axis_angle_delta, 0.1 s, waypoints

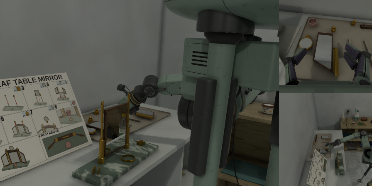R 800 -73 73, 70 29 -65, 42 -90 6, 109. Base. Camera -202 530 428, 78 -59 -21, -59 -81 5

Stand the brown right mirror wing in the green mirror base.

position: 0.2 -0.4 -0.7; rotation: 0.67 0.17 -0.73 4.2
base: 0.0 0.0 0.0
